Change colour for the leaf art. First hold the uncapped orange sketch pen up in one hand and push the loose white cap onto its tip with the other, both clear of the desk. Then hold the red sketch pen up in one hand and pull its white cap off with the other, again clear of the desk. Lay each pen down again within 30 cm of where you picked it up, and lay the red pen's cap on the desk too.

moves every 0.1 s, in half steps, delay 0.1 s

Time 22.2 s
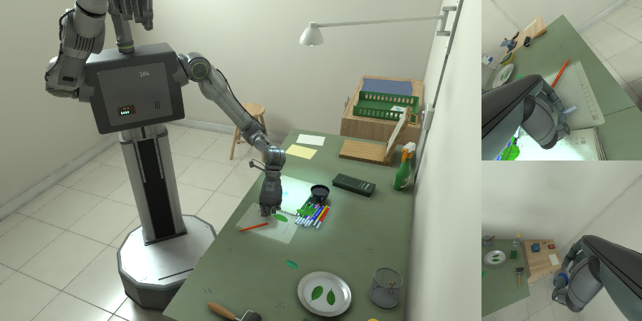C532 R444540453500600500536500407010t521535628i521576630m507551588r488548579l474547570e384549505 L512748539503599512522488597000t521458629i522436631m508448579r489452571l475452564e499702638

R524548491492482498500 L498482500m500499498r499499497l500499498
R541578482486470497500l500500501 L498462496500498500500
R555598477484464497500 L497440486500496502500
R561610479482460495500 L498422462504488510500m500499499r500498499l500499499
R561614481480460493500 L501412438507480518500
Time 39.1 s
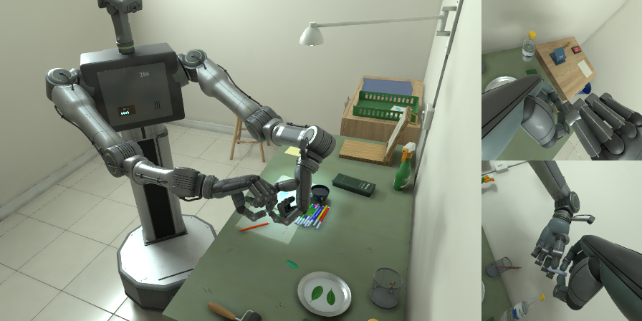C532 R510657432565561454575437522000t521541628i522566630m507551588r488548579l475547571e391651501 L508661438411544486460442571000t521456628i522434630m507448580r488450571l474452564e509642541

Rt501508495i501492494m500500499r500500498l500500498
Rt502518490i503484489m500500496r500500496l500500497
Rt503524486i505479485l501500497
Rt503522487m500500496r500500496l501501497 Li501506497m500500499
Rt504522487i504479486m500500496r500500497l501501497 Lt501495498i501506496m500500498r500499498l500499499
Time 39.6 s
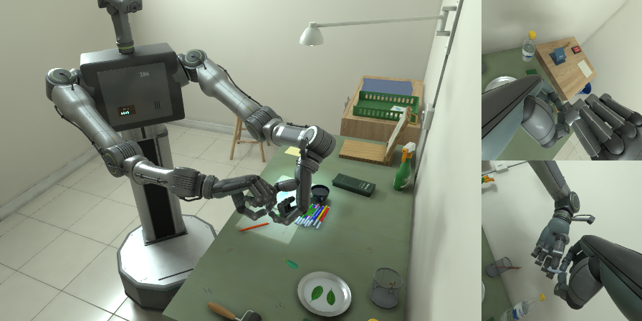C532 R510657432565561454575437522000t520545627i523563628m507551585r488548576l475547568e391650501 L508661438411544486460442571000t521456628i522434630m507448580r488450571l474452564e509643541

Rm500500496r500500497l500501497 Lt501494498i501507496m500500497r500499497l500499498
Rm500500496r500501497l500500497
Rm500500496r500501497l500500497 Lm500499497r500499498l500499498
Rm500500496r500501497l500501497
Rm500501497r499501497
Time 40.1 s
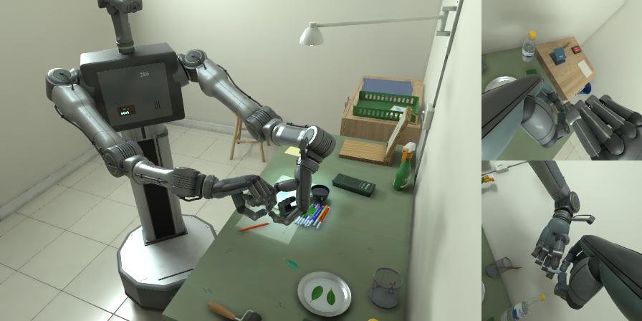C532 R510657432565561454575437522000t520544627i523563629m508552578r489549571l475548563e391651501 L508661438411544486460442571000t521456628i522435630m508447576r488449568l474451562e509642541

hold
R492496506m500502499r500501498l500501499
hold
hold
Rr499502499
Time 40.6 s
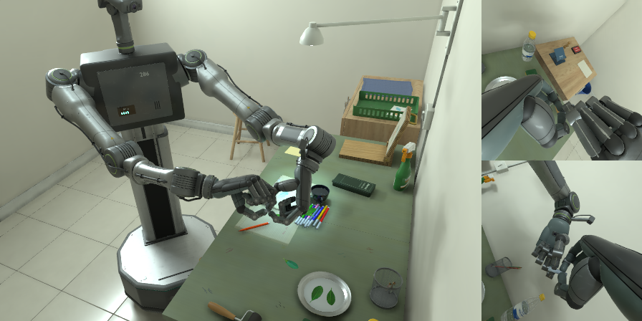C532 R510657432565561454575437522000t520544627i523563629m508554575r488550567l474550561e391651502 L508661438411544486460442571000t521456628i522435630m508447575r488449567l474450561e509643541

hold
hold
Lt501497499i501504498
Lt501500500i500501500
Lt500501500i500499500
hold
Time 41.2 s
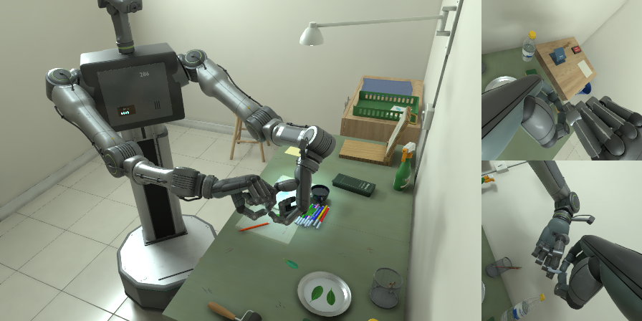C532 R510657432565561454575437522000t520544627i523563629m508554575r488552567l474550561e391651502 L508661438411544485460442571000t521456629i522434631m508447575r488449567l474450561e509643541

Lt500501500i500498500
Lt500502500
Lt500505500i499495500m500500501r500500501
Lt500507499i499492499m500501506r500503504l500501502
Lt500504499m500500507r500501503l501503504
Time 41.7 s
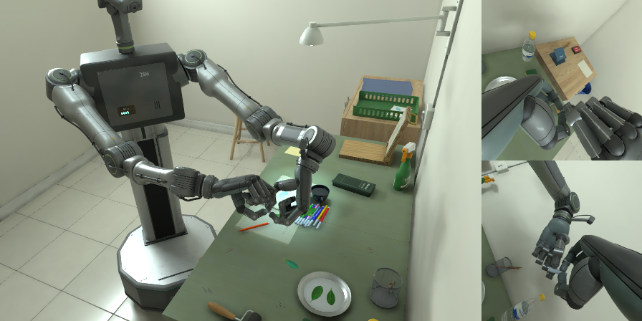C532 R510657432565561454575437522000t520544627i523563629m508554575r488552567l474550561e391651502 L508661438411544485460442571005t521460629i521430630m508447576r488449568l474450561e509642541

Lm500500507r500503505l502504505
Lm500501506r500501507l501501505
Lm500500503l500500504
L506492506m500500503r500499504l500499503
L525484511500500498500r500500502
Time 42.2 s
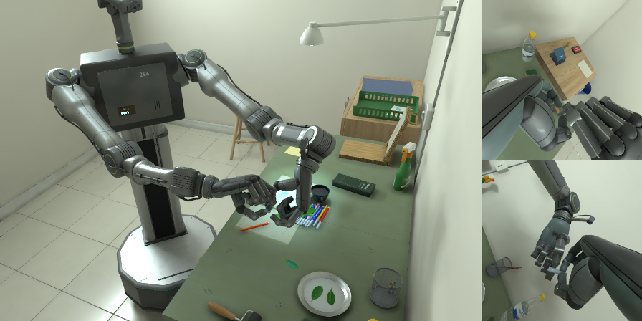C532 R510657432565561454575437522000t520544627i523563629m508554575r488552567l474550561e391651502 L508661438411544486460442571010t521463628i521424630m508448586r488452577l474453569e509642541

L531488524500502494500l501500502
L520512545499506484500m500500501
L501538562499508478500
L488556575499510472500
R492498504 L478564583498512468500m500500501
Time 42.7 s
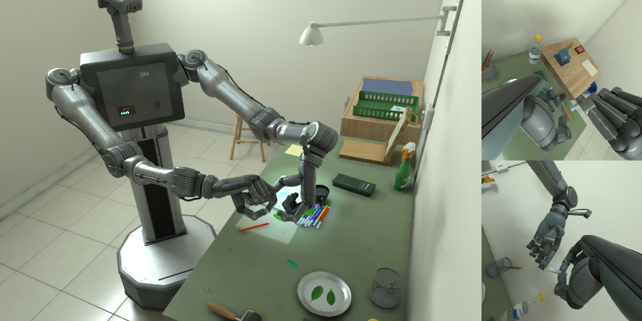C532 R510657432565561454575437522000t520544627i523563629m508554575r488552567l474550561e391651502 L513664446416552488457447573010t521463628i521424630m508448588r488452579l475453571e512646546

R478512505504500496500 L474572587496514466500
R460530506506500492500 L470578590498516464500
R440554505509500488500 L470580590498516464500
R426570504511500483500 L468580590498516464500
R416582504513500481500 L470580590498516464500
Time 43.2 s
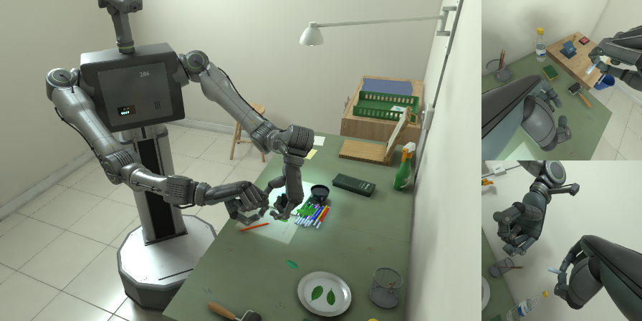C532 R504663433568559457571433520000t520544627i523563629m508554575r488552567l474550561e387659503 L509682465432573494451461578009t521463628i521424630m508448588r488452579l475453571e513669562

R412586506513500479500 L470580592498516464500
R412588506513498479500 L470580592498516464500
R412588504513498479500 L470582592498516464500
R412588502513498479500 L468582592498516464500
R412590502513500479500 L468582590498514464500
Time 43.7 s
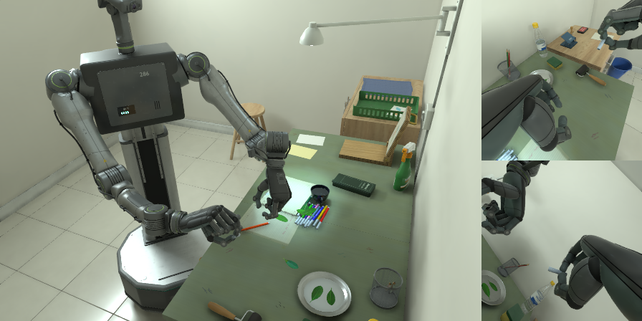C532 R485683434576552463560421513000t520544627i523563629m508554575r488552567l474550561e374680509 L504701486455589499452477584009t521463628i521424630m508448588r488452579l475453571e507688581

R414586502513500481500 L468582592500514464500
R418582504513500481500 L468582592500514464500
R430570503511498483500 L468582592500514464500
R438562503509500486500 L470584590498514464500
R452546502507500490500 L474584581498514468500
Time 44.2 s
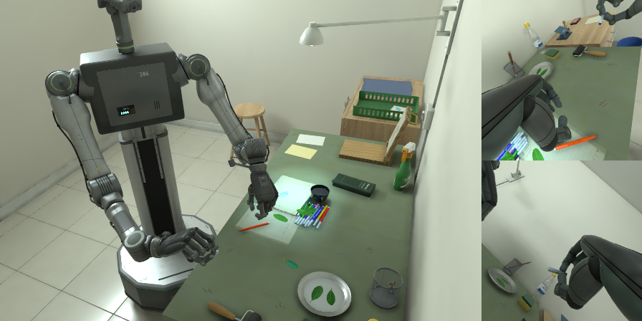C532 R468701434584544468548413505000t520544627i523563629m508554575r488552567l474550561e361692514 L499720506482598501456492590009t521463628i521424630m508448588r488452579l475453571e491706601

R462538504506500492500 L477582571499512472500
R476520501 L483578553499508480500
L488570535499504486500
L493558518
L494544508
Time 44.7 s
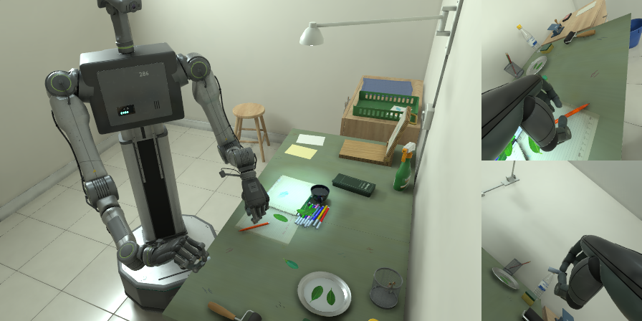C532 R462707435586541469544410502000t520544627i523563629m508554575r488552567l474550561e357694514 L496738518499600500462500592009t521463628i521424630m508448588r488452579l475453571e471716619

R498498502 L496526504
Rt505523486
hold
L498498500
hold
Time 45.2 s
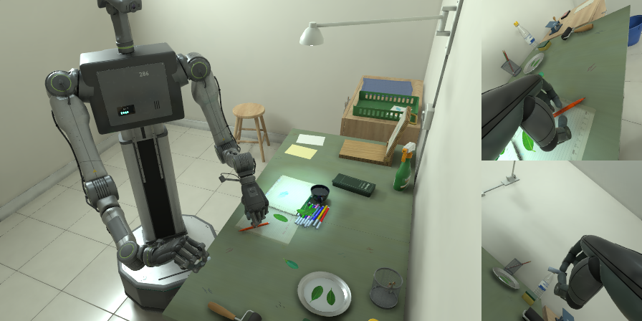C532 R462707435586541469544410502000t521544627i523563629m508554575r488552567l474550561e357694514 L496743519500600500462500592009t521463628i521424630m508448588r488452579l475453571e467717621

hold
hold
R498498500
R500498500 L500498498
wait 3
L499502488i500501500
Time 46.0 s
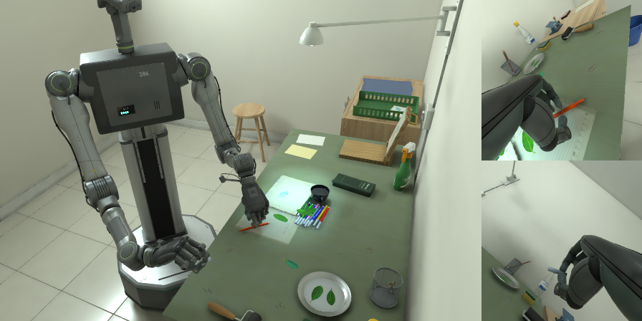C532 R463707434586541469544410502000t521544627i523563629m508554575r488552567l474550561e357694514 L496743519500600500462500592009t521463628i521424630m508448588r488452579l475453571e468717621

L499506478500496498500t500499500
L499512478t501496499i501505498m500500498r500500498l500500498
L497514488t500499500i500501500m499500500r499500500l500501500
L500516498t500497499i500503499m500500499r500500499l500500499
L498514502500500500500t500501501i500499501m500500501r500500501l500500501
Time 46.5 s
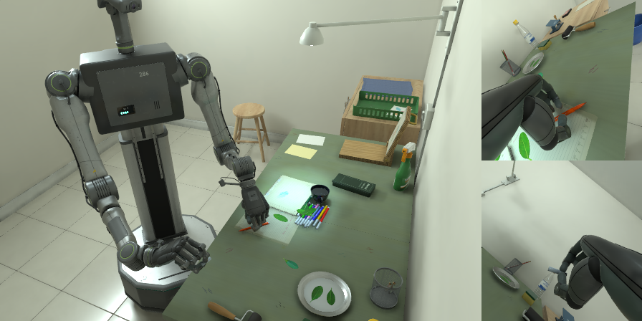C532 R463707434586541469544410502000t521544627i523563629m508554575r488552567l474550561e357694514 L496745515500600500460500592006t521461627i522427629m507448587r488452578l475454570e466718618

L498512502
L498510500
hold
hold
Li499499500
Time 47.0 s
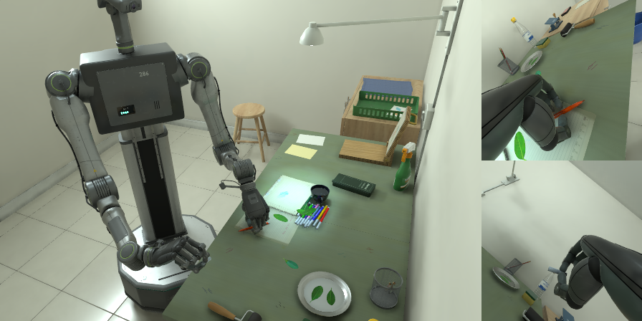C532 R463707434586541469544410502000t521544627i523563629m508554575r488552567l474550561e357694514 L496748515500600500460500592007t521462628i522427629m507448588r488452579l475454571e465718618

Lt500496500i500503500
Lt499495500i500505500
Lt500496500
Lt500497500i501504500
Lt501498498i501503498
Lt501489494i502511494m500500497r500500497l500500497
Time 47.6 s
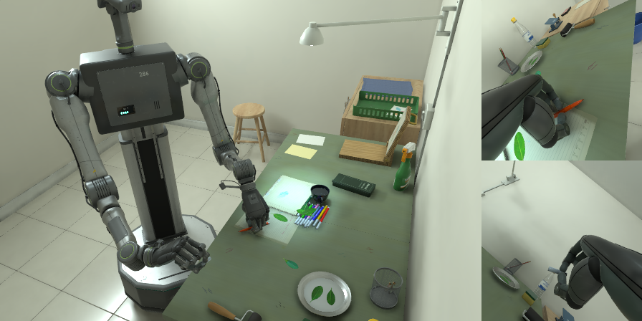C532 R463707434586541469544410502000t521544627i523563629m508554575r488552567l474550561e357694514 L496748515500600500460500592000t521457628i522431630m507448588r488452579l475454571e465718618

Lt502483490i503517490m500500496r500500496l501500497
L498498502t502485492i503515492m500500496l501499497
Lt502487494i503513493m500500496r500500497l501499497
Lt501489495i502512494m500500496r500500497l501499497
Lt501490495i499511494m500500496r500500497l500499497
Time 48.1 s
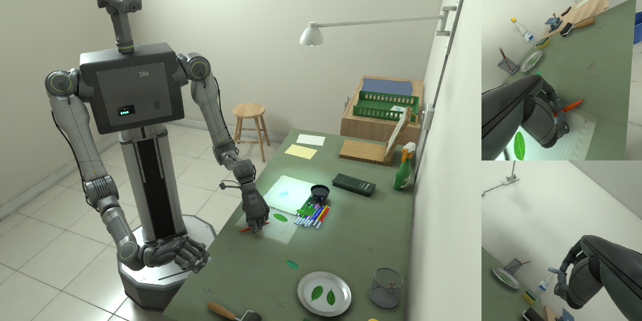C532 R463707434586541469544410502000t521544627i523563629m508554575r488552567l474550561e357694514 L496748515500600500460500592000t521454626i525434629m508448583r488452574l475453567e465718618

Lt502492496i497508496m500500496r500499497l500500497
Lt502494498i502507497m500500496r500499497l500500497
Lt501495498i501506497m500500497r500499497l500499497
Lt500496499i500505498m500499497r500499497
Ri505480487 Lt500498499i500503498m500499499r499499498l500499499
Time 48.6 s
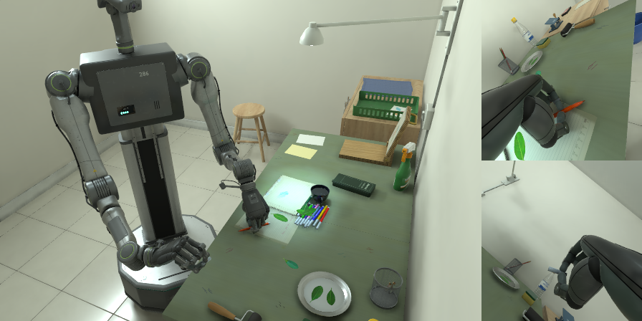C532 R463707434586541469544410502000t521544627i523563629m508554575r488552567l474550561e357694514 L496748515500600500460500592000t521454627i523434630m508448576r489451569l475452562e465718618

L498494500i500503499m500500501r499498500l500500501
L498486500t501496499i501504498m500500504r500500503l501501503
L496464496500498500500t502489495i502511494m500500504
L493446488500496504500t503480489i504519488m500500502r500500501
L486434465498488510500t504477485i505522484m500500499r500499498l500499499
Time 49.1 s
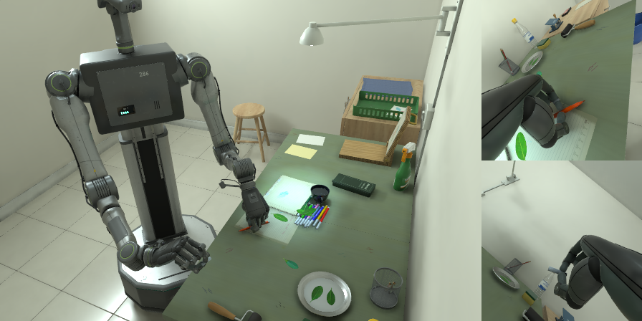C532 R463707434586541469544410502000t521545627i522563629m508554575r488552567l474550561e357694514 L496746515500600500460500592000t520455628i522434630m508447578r488451570l475452564e466718618

L477436441499480516500m500499497l500499498
L470442419499474522500t504477485i505523484r500499497l500499498
L465452408499470524500m500499498
L463458404499468526500l500499499
L463460404499468526500
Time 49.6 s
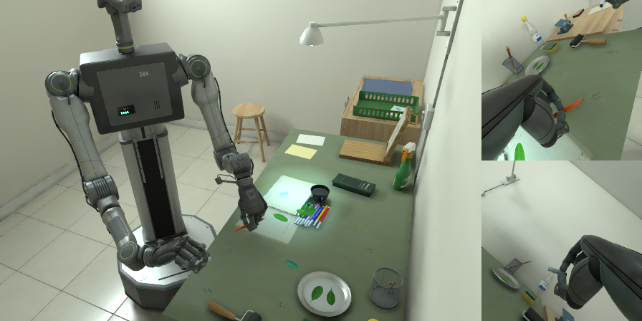C532 R463707434585541469544410502000t521545627i522563629m508554575r488552567l474550561e357694514 L491734502487599498447495585000t521454627i522434630m508446576r488449567l474451561e467715601

L463460406497468526500
L463460406497468526500
L463462406497468526500
L463462408497468526500
L466464414497470524500
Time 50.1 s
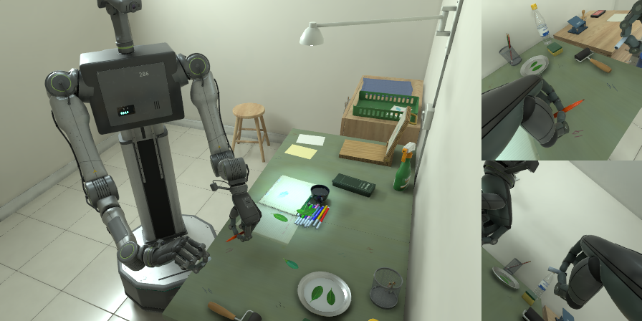C532 R463707434586541469544410502000t521545627i522563629m508554575r488552567l474550561e357694514 L482725480468594492430482569000t521454627i522434630m508446575r488449567l474450561e466708578

L468466419497472520500
L471470431499478516500
L473474441499482514500
L478480455498488508500
L482484467498494504500
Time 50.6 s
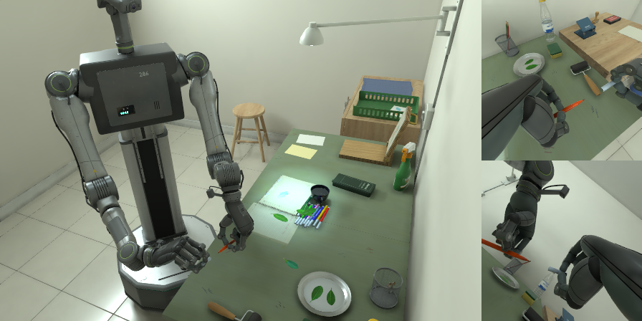C532 R463707434586541469544410502000t521545627i522563629m508554575r488552567l474550561e357694514 L475719462456588484421471554000t521454627i522434630m508446575r488449567l474450561e464700563

L487490483
hold
hold
hold
hold
hold
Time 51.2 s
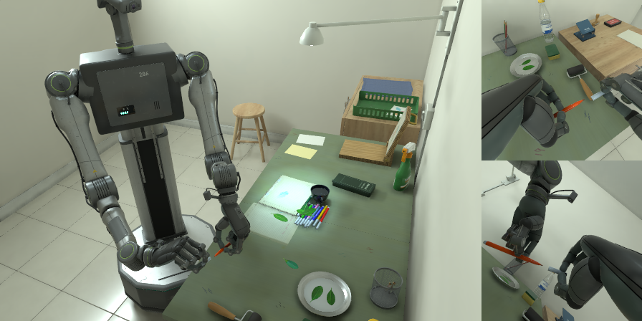C532 R463707434586541469544410502000t521545627i522563629m508554575r488552567l474550561e357694514 L473717457455587482421470553000t521454627i522434630m508446575r488449567l474450561e462698559

L500498502
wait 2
R502496504502500500500 L498496502
R504494504 L496494502498498500500
R506492506502500500500
R506492506502500500500 L496494502
hold
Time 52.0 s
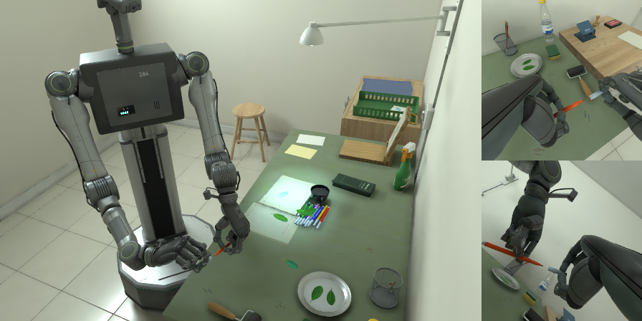C532 R464707435586542469544410501000t521545627i522563629m508554575r488552567l474550561e357694514 L472716457455587481420470552000t521454627i522434630m508446575r488449567l474450561e462698559

hold
hold
R500500502502500500500
R500500504
R502502510
R505502514
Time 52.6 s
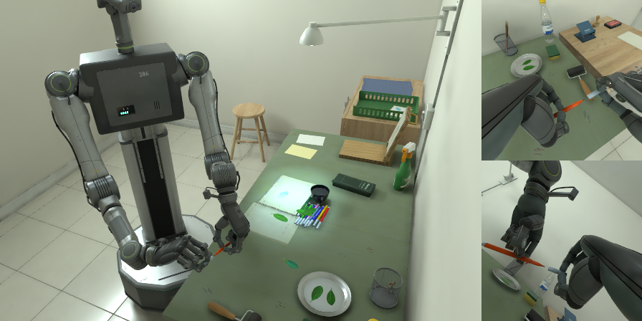C532 R465707435586542470544410500000t521545627i522563629m508554575r488552567l474550561e358694514 L472716457455587481420470552000t521454627i522434630m508446575r488449567l474450561e462698559

R505502514
R503500514
R503500514
R503500514
R505500516
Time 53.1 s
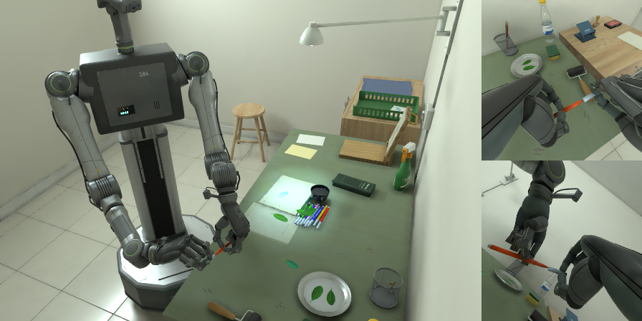C532 R466708437586542470544410500000t521545627i522563629m508554575r488552567l474550561e359695516 L472716457455587481420470552000t521454627i522434630m508446575r488449567l474450561e462698559

R507502518
R507504520
R507504520
R505504520
R505502518
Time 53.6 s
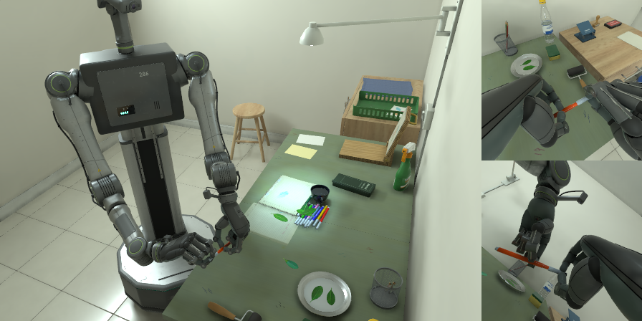C532 R468709441586542470544410500000t521545627i522563629m508554575r488552567l474550561e360696519 L472716457455587481420470552000t521454627i522434630m508446575r488449567l474450561e462698559

R505502516
R505500514
hold
hold
hold
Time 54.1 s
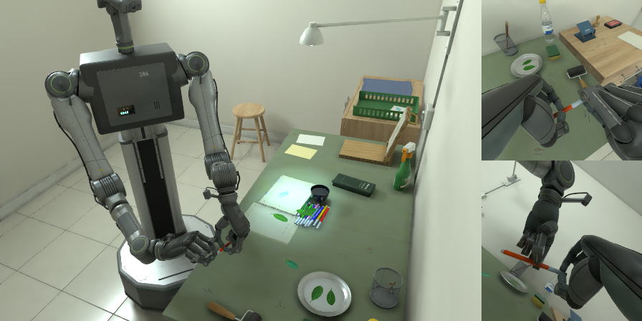C532 R469710443586542470544410500000t521545627i522563629m508554575r488552567l474550561e361697522 L472716458455587481420470552000t521454627i522434630m508446575r488449567l474450561e462698559

R500498508
R503500512
R505502516
R505504518
R505504518
R505502518
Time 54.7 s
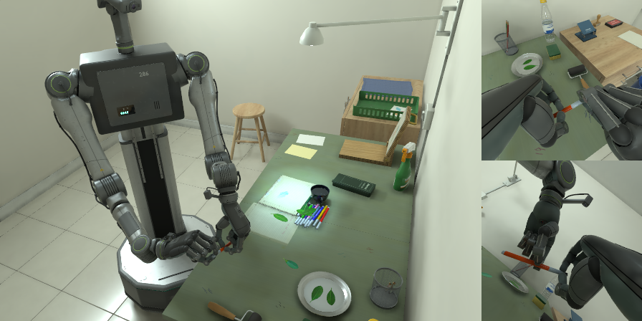C532 R470711445585542470544410500000t519545627i522563629m508554575r488552567l474550561e361698523 L473717458455587481420470552000t520453627i522434630m508446575r488449567l474450561e462698560

R507502516
R507502516
hold
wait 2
R500500506
R498498502
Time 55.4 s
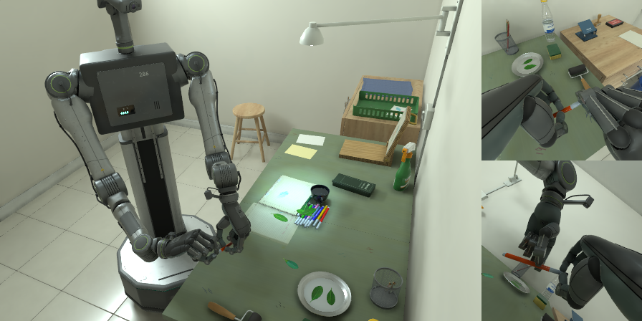C532 R470711446585542470544410500000t518545627i522563629m508554575r488552567l474550561e361698524 L473717458455587481420470552000t519453627i522434630m508446575r488449567l474450561e463699560

R496496498
R496496496t506517490i504484490
Rt501506497i501494497
Rt499500500i500499500
Rt499500500i500501500
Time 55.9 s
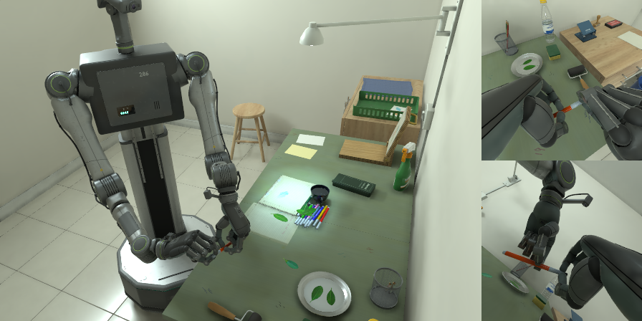C532 R469710444586542470544410500000t520544627i522563630m508554575r488552567l474550561e361697522 L473716458455587481420470552000t520453627i522434630m508446575r488449567l474450561e462698560

Rt500500499
Rt500500499i500500499
Rt501498499i500502499
Rt502493500i499509499m500498503r500498503l500498502
Rt502490502i498512500m500499504r500499503l501497504
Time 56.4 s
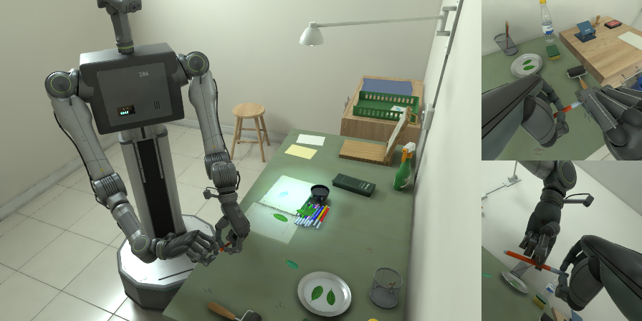C532 R470711445586542470544410500000t518542627i522566629m508554575r488552567l474550561e361697523 L472716457455587481420470552000t520454627i522434630m508446575r488449567l474450561e462698559

Rt502494501i499507500m500500507r500498508l501498506
R494496502t501498500m500500507r500499505 L500498504
R476486501t500501500m500500507r500500504 L507504520500502500500
R460476502500498500500t500502500m500499506r500500502l500500502 L516510537500504498500
R461470512500490508500m500500503r500500502 L525520563500514492500
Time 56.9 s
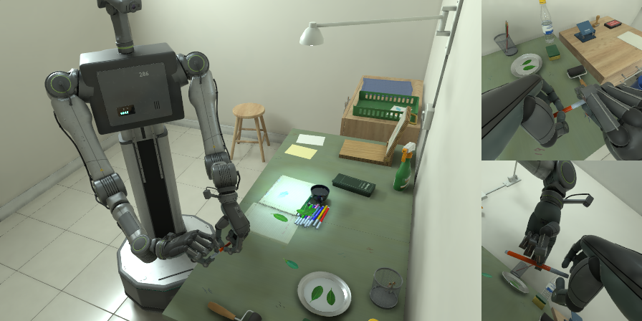C532 R469710445586542470544410500013t521534628i521576629m508552585r488549574l474547567e360698523 L473716458455587481420470552000t520453627i522434630m508446575r488449567l474450561e462699560

R477472525501484516500m500500502r500500502l501500502 L532528581497522486500
R502482534501478526500r500500502l501500502 L537534594497530480500
R522490537499474528500r500499502 L541536600499534476500
R530494535499476528500l500500501 L539536602499538476500
R528498533501478524500r500499501 L539538602499538476500
